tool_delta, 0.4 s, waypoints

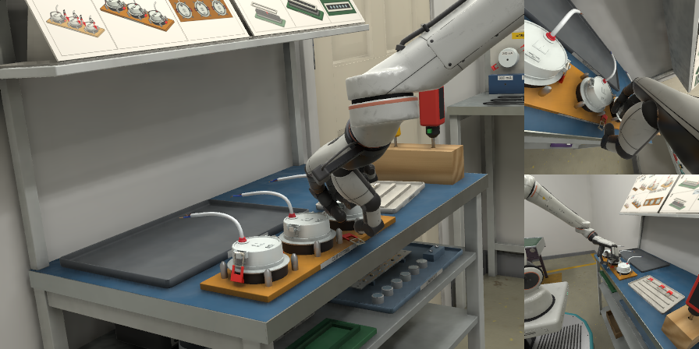R 115 338 1087, 23 92 32, -52 -16 84, 14, tips 24 41 156, 25 91 157, 9 62 106, -14 57 94, -30 56 85. Base. Camera 372, -2 22 98, 100 9 0

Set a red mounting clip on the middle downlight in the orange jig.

R511495523494503502510t499493499i499507500m500500500r500500500l501500500 B500500500
